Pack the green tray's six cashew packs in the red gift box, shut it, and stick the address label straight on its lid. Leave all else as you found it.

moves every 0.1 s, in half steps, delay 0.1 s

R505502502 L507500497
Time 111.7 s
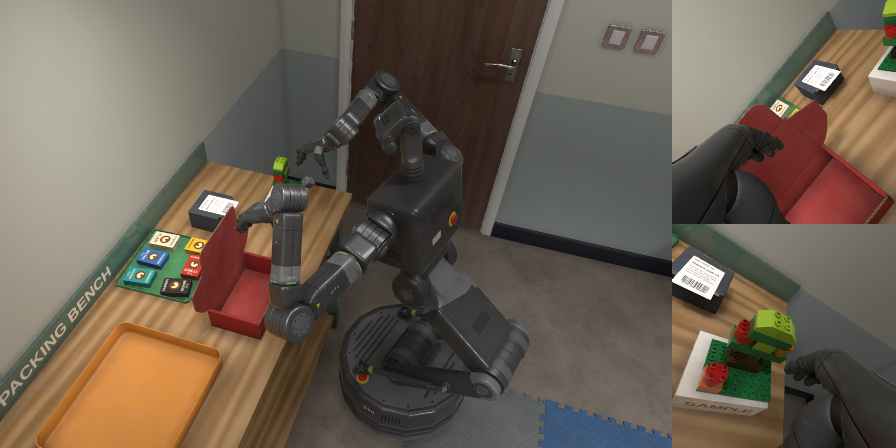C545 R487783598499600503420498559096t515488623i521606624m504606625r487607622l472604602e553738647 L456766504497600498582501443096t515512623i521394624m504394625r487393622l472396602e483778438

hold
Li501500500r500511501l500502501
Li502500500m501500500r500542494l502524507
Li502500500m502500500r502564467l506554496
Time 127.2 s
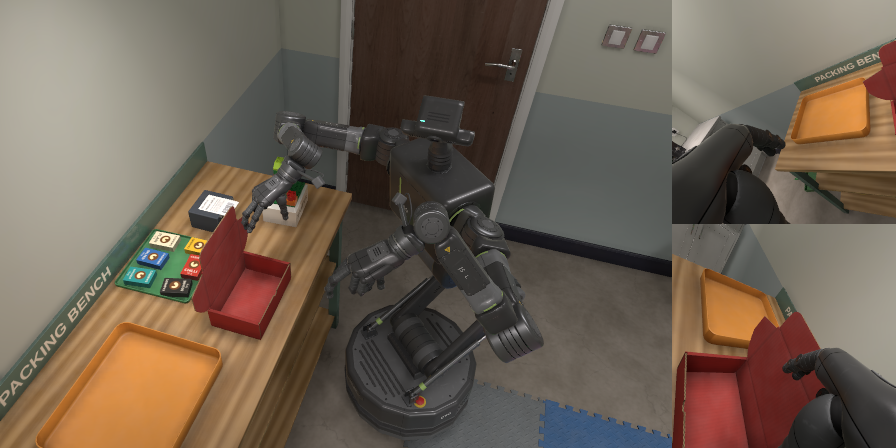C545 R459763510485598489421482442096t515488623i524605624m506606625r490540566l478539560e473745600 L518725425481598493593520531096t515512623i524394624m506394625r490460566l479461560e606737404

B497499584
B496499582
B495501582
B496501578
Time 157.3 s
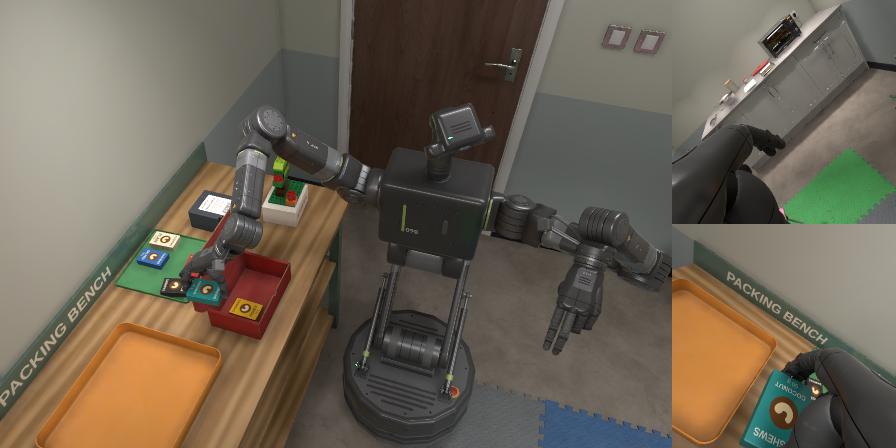C545 R427768457498599484403502524079t516501625i524594626m506595625r490543556l478542551e467697532 L614725402492598480546521586096t515512623i524394624m506394625r490460566l479461560e693740448

R578566541500504504500
R557578553499504503500
R538586560496504501500
R524588562496504500500
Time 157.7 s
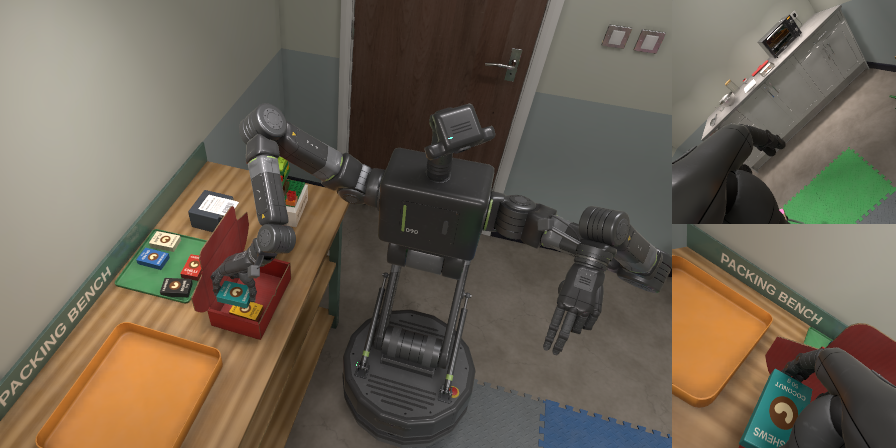C545 R442784468494598484404498527079t516501625i524594626m506595625r490543556l478542551e466699535 L614725402492598480546521586096t515512623i524394624m506394625r490460566l479461560e693740448

R514588559496504500500
R508576550498504501500
R505558536498504501500e465552548
R503536520498504501500e475540542
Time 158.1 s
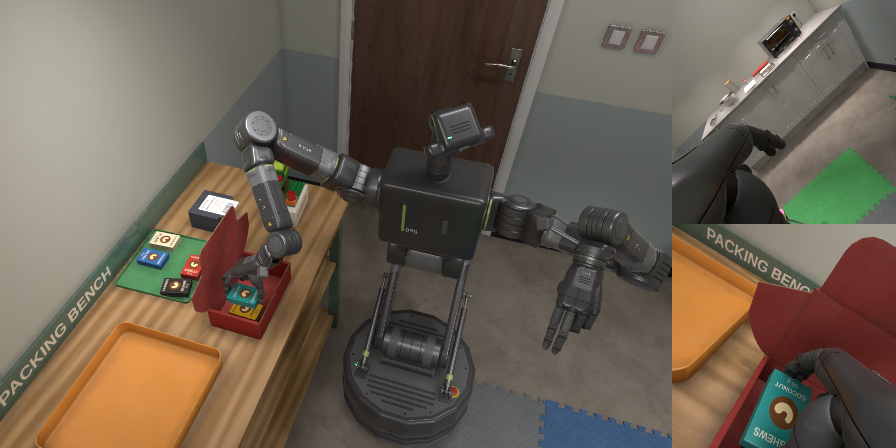C545 R443800479493598481404499529079t516501625i524594626m506595625r490543556l478542551e460706539 L613724402492598480546521586096t515512623i524394624m506394625r490460566l479461560e693740448

R504516505
hold
hold
R502498495
R500506500
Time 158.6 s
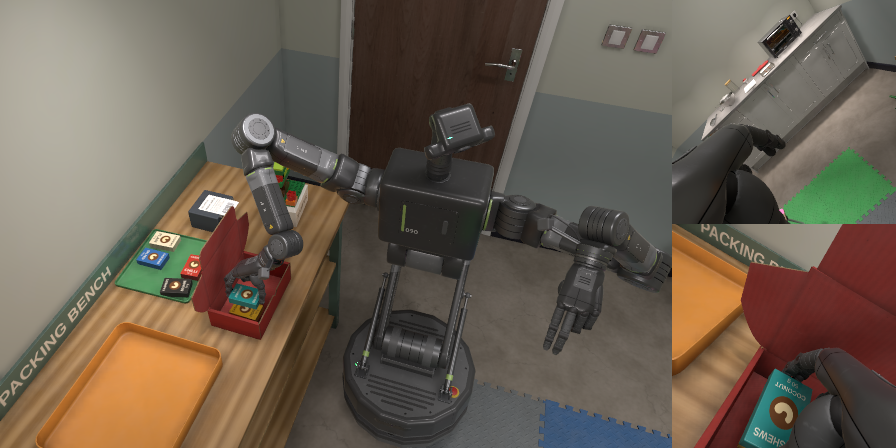C545 R443802481493598481404499529079t516501625i524594626m506595625r490543556l478542551e459707539 L614725402492598480546521586096t515512623i524394624m506394625r490460566l479461560e693740448

R497522508500502500500
R495538515499504498500
R492544514499504498500
R495546510
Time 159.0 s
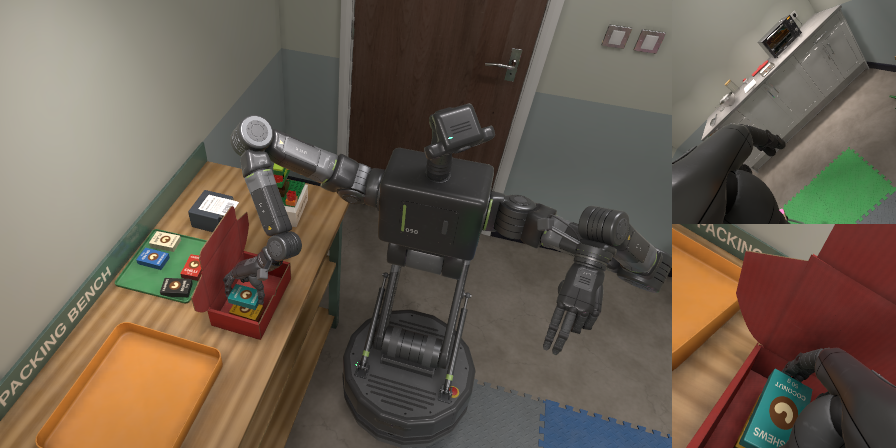C545 R442806483493598481405499530079t516501625i524594626m506595625r490543556l478542551e457710540 L614725402492598480546521586096t515512623i524394624m506394625r490460566l479461560e693740448

R499542503500502500500
R503536497
R504530494e485532516
R504522494t500507500i499497500m500497500
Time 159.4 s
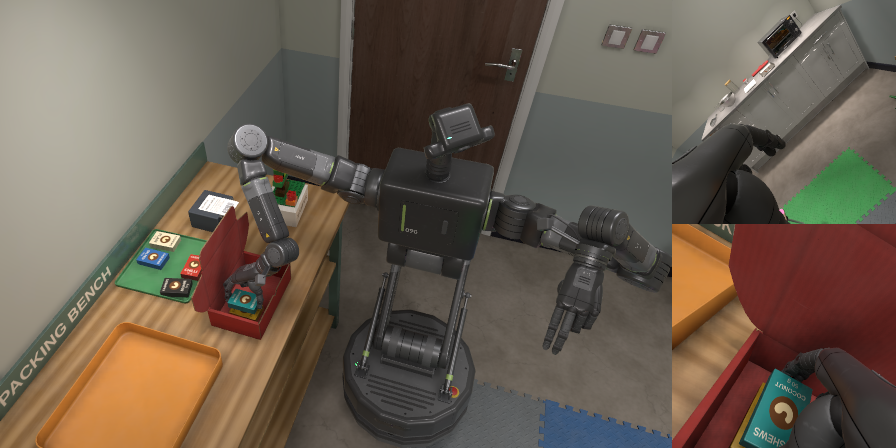C545 R440815485494598481405500531079t516501625i524594626m506595625r490543556l478542551e454716539 L614724402492598480546521586096t515512623i524394624m506394625r490460566l479461560e693740448

R504512494t501500500i500499500m500499500
R504506494t500499500i500501500m500501500
Rt500499500i500502500m500502500
Rt500499500i500503500m500503500
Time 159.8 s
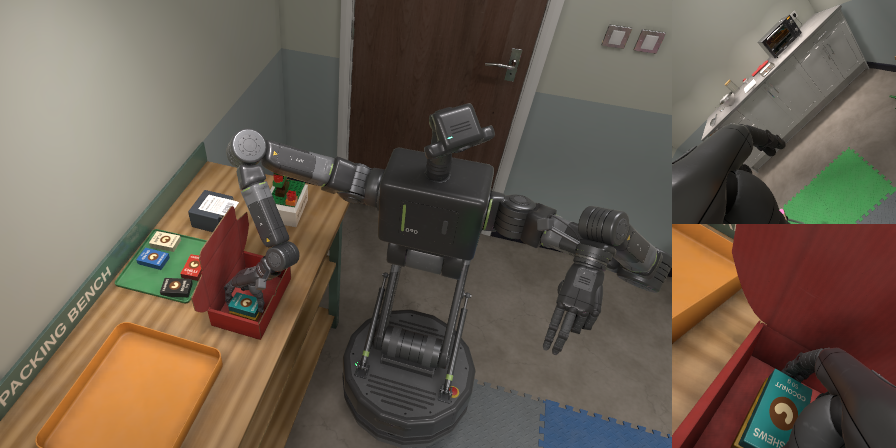C545 R440818485494598481405500531082t516499624i524595625m506595625r490543556l478542551e454717537 L614725402492598480546521586096t515512623i524394624m506394625r490460566l479461560e693740448

Rt500498500i500503500m500503500
Rt500495500i500504500m500504500r500498504l500499503
Ri500502500r500499503
R505502496t499497500r500498507l501498506
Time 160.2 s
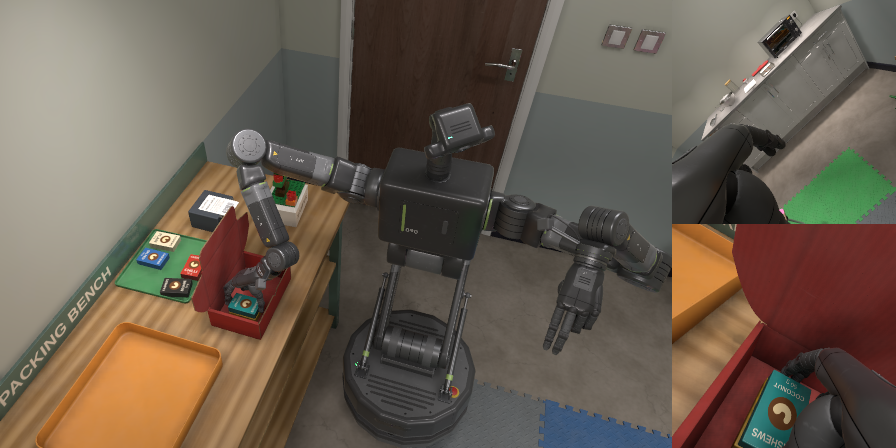C545 R440818485494598481405500531088t516496624i524599625m506599625r490543556l478542551e454717537 L614725402492598480546521586096t515512623i524394624m506394625r490460566l479461560e693740448

R506502498r500500504l500499504
Rr500500504l500500503
Rr500500502l500500502
Rr500500502
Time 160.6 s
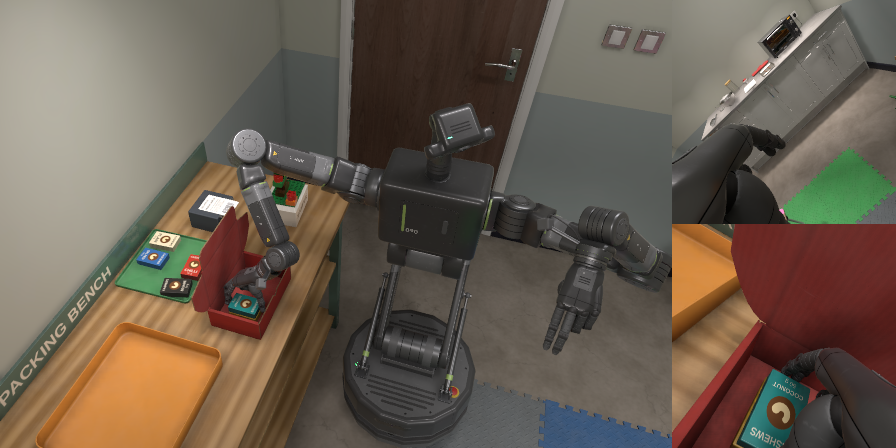C545 R441818485494598481405500531092t515493624i524600625m506601625r490542563l478540557e453717538 L614725402492598480546521586096t515512623i524394624m506394625r490460566l479461560e693740448

hold
R504498494r500499501l501500501
R504478494r500499501
R504452494
R511424489r500499501l500499501e517466556
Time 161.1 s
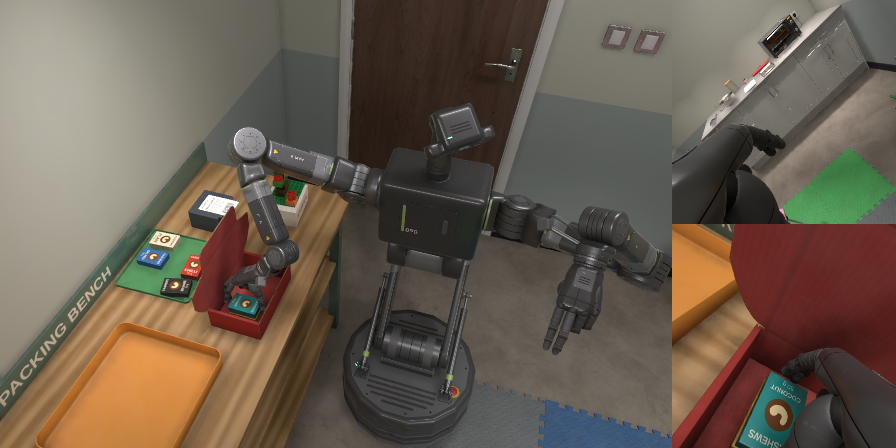C545 R440815485494598481405500531093t515493624i524600625m506601625r490541565l479540559e454716539 L613725402492598480546521586096t515512623i524394624m506394625r490460566l479461560e693740448

R519406482502500499500e526454552
R523396476r500500501e530456551
R524390474502498499500
R520388475
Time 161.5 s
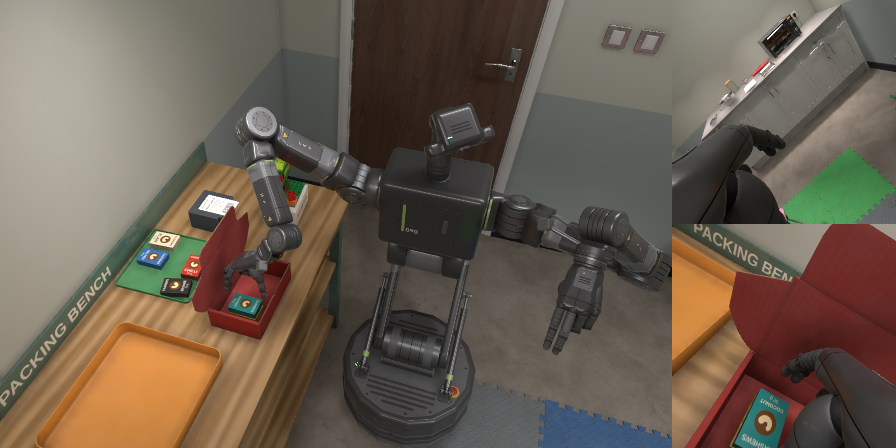C545 R443795483494598482405500531093t515493624i524600625m506601625r490540566l478539560e461705543 L614725402492598480546521586096t515512623i524394624m506394625r490460566l479461560e693740448

R517388478502498499500
R512388480501498497500
R506386483501498497500
R495388487499496496500
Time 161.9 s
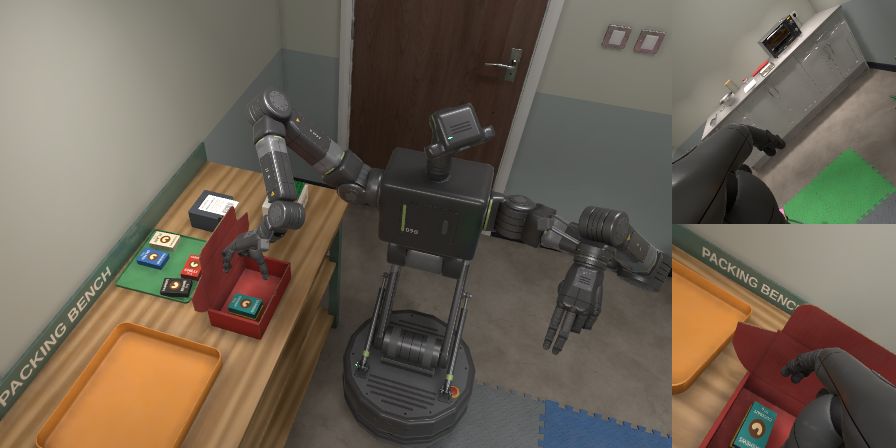C545 R446772479495598483404500529093t515493624i524600625m506601625r490540566l478539560e470694549 L614724402492598480546521586096t515512623i524394624m506394625r490460566l479461560e693740448

R483388494498494494500
R463396504499494492500
R444408515499492492500
R424428525498490490500
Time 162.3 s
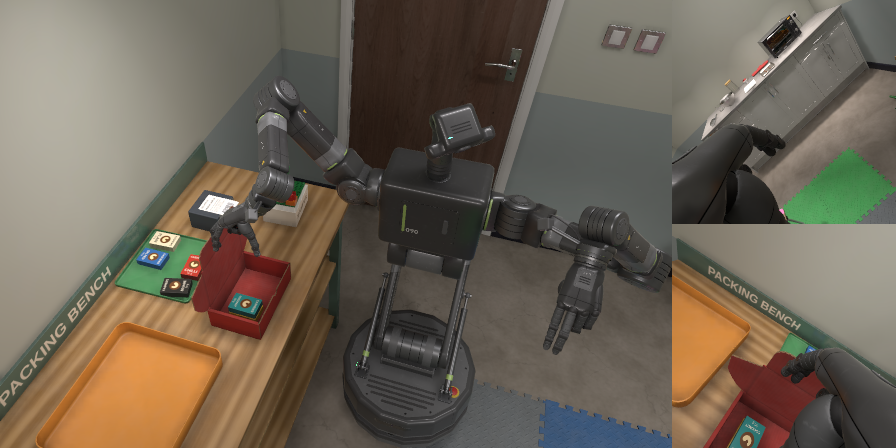C545 R441750480501598482403505525093t515493624i524600625m506601625r490540566l478539560e475691557 L614725402492598480546521586096t515512623i524394624m506394625r490460566l479461560e693740448

R412450534496490491500
R404478539496490491500
R401498542496490491500
R404522541497490493500
